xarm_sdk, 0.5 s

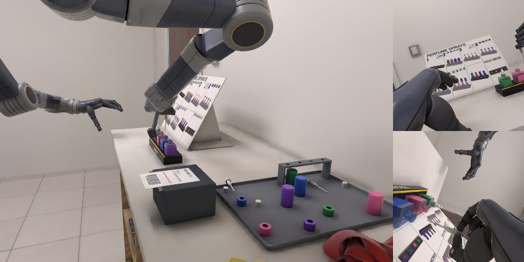R 549 -116 989, 93 -9 -36, 11 99 5, 0, tips 18 35 106, 19 55 108, 7 45 63, -11 43 57, -22 42 52. L 605 199 928, 16 -73 -66, -57 48 -66, 96, tips 15 12 123, 21 -106 124, 4 -106 125, -13 -107 122, -28 -104 102. Base. Camera -263 -584 1149, 89 39 -24, 41 -91 1
right.set_servo_cartesian([548.7, -116.1, 988.8, 172.3, 68.9, 166.3])
right.set_gripper_position(0)
right.move_thumb(18.0, 34.7, 105.8)
right.move_index(18.9, 54.9, 107.9)
right.move_middle(6.7, 44.5, 63.5)
right.move_ring(-10.5, 42.8, 56.7)
right.move_little(-21.9, 41.7, 51.6)
left.set_servo_cartesian([605.2, 198.9, 928.4, -135.0, -20.1, -148.9])
left.set_gripper_position(850)
left.move_thumb(15.1, 12.0, 123.1)
left.move_index(21.1, -105.7, 124.2)
left.move_middle(4.0, -106.2, 125.3)
left.move_ring(-12.5, -106.9, 121.6)
left.move_little(-28.1, -104.4, 102.2)
base.move(0.0, 0.0, 0.0)

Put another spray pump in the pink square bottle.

right.set_servo_cartesian([569.4, -83.5, 978.0, 171.1, 72.3, 163.3])
right.move_thumb(17.6, 38.3, 104.3)
right.move_index(19.7, 50.3, 105.6)
right.move_middle(6.6, 44.3, 64.1)
right.move_ring(-10.7, 43.0, 56.5)
right.move_little(-21.9, 41.7, 50.6)
left.set_servo_cartesian([604.5, 198.9, 928.7, -135.0, -20.1, -149.0])
base.move(-0.1, 0.1, 0.0)
